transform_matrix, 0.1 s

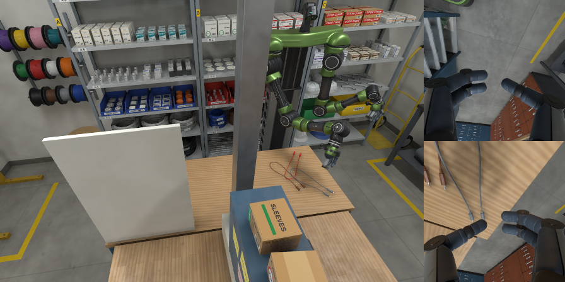R 644 -4 116, 13 6 -99, -55 84 -2, 22, tips 0 -20 129, 12 19 131, -12 19 130. L 304 522 151, 22 4 -97, -17 98 0, 22, tips 0 20 130, 12 -19 131, -12 -19 130. Base. Camera 1506 -785 1113, -78 9 -63, 14 99 -3
right matrix: -0.826 -0.547 0.134 0.644 -0.544 0.837 0.061 -0.004 -0.145 -0.022 -0.989 0.116; gripper: 0.022; thumb: 0.000 -0.020 0.129; index: 0.012 0.019 0.131; middle: -0.012 0.019 0.130
left matrix: -0.960 -0.174 0.221 0.304 -0.170 0.985 0.039 0.522 -0.224 0.000 -0.975 0.151; gripper: 0.022; thumb: 0.000 0.020 0.130; index: 0.012 -0.019 0.131; middle: -0.012 -0.019 0.130
base: 0.000 0.000 0.000

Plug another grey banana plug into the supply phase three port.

right matrix: -0.842 -0.526 0.119 0.688 -0.521 0.851 0.068 -0.007 -0.137 -0.005 -0.991 0.091; gripper: 0.023; thumb: 0.000 -0.021 0.130; middle: -0.012 0.020 0.130
left index: 0.012 -0.020 0.130; middle: -0.012 -0.020 0.130
